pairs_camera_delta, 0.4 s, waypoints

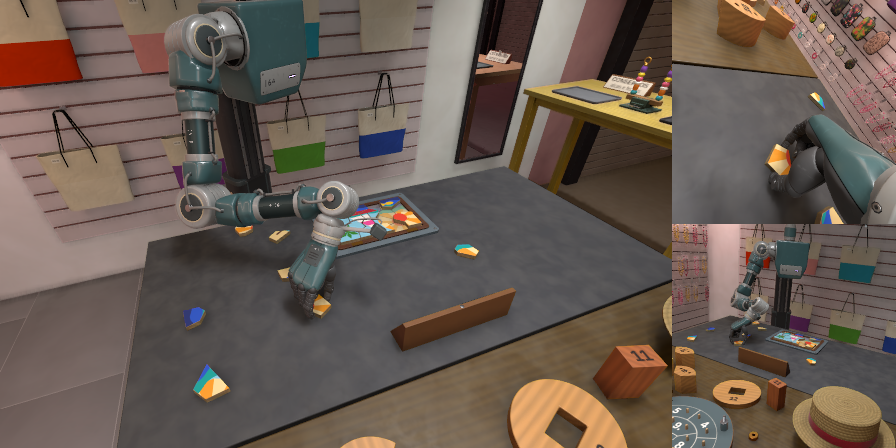R -35 169 711, 3 82 57, -55 49 -68, 26, tips 15 18 125, 15 73 125, 6 44 74, -10 41 66, -22 39 59. Base. Camera 562, -3 -82 -58

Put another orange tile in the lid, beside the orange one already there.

position x=+0 y=-7 z=-4 rotation rx=-0.2 ry=-0.5 rz=-0.4 grip=-17 thumb thumb_x=+1 thumb_y=+9 thumb_z=-1 index index_x=+1 index_y=-8 index_z=-1 middle middle_x=+0 middle_y=+0 middle_z=-3 ring ring_x=+0 ring_y=+0 ring_z=-3 little little_x=+1 little_y=+0 little_z=-3 | base forward=-1 left=+0 turn_left=+0.0
